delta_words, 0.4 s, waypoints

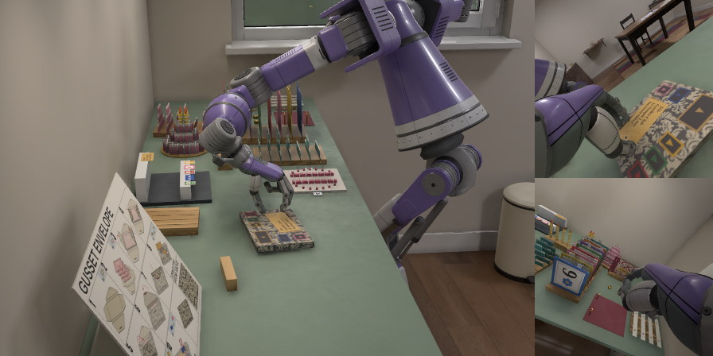R 242 448 2365, -10 99 -10, -99 -10 1, 0, tips 33 78 94, 29 110 121, 5 40 64, -10 38 59. L 8 685 1507, 14 99 -4, -99 15 1, 34, tips 15 -22 124, 24 -71 126, 6 -71 125, -10 -40 66. Base. Camera 730, 0 37 93, 100 1 0

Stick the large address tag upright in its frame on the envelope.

R right 0t500500501i500501500m500500500r500500500 L right 26 down 1 near 50 ccw 17 tipleft 8 open 9t500504500i500496500m500496500r500500500 B500500500
